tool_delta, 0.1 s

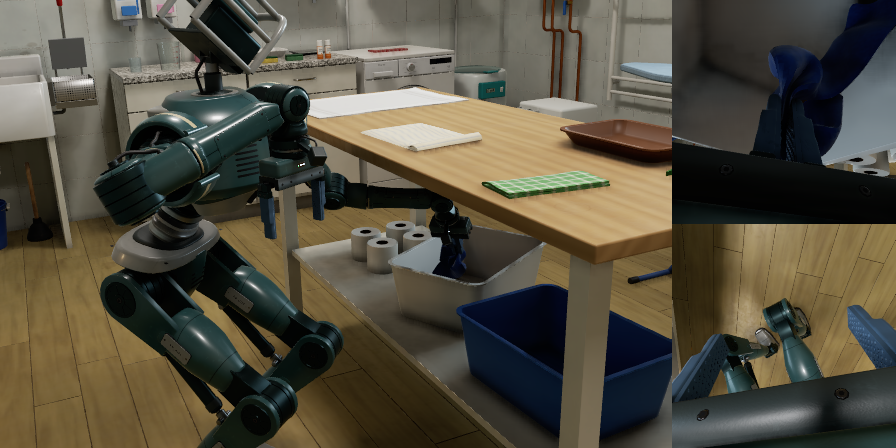R -89 397 1215, 1 100 0, -66 0 -75, 110. L 324 759 2005, 28 87 41, -88 7 47, 7. Camera 944, -1 31 95, 100 5 0

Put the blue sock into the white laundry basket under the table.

L501501501500500500540
